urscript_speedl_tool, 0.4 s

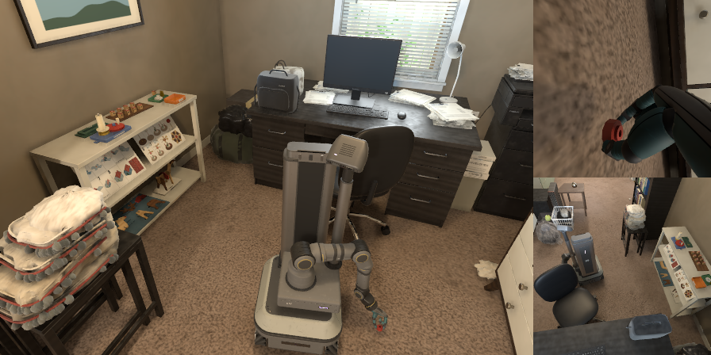R 583 1582 955, -4 87 -49, 99 -2 -12, 15, tips 13 20 104, 13 58 105, 5 37 55. Base. Camera 1644, 0 56 83, 100 0 0

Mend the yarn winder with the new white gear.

speedl(in_tool([-0.158, 0.025, -0.201, 0.08, 0.68, 1.00]), a=5)
rq_move(255)
set_thumb([0.000, 0.000, 0.000])
set_index([0.000, 0.000, 0.000])
set_middle([0.000, 0.003, -0.004])
set_base([0.000, 0.000, 0.000])
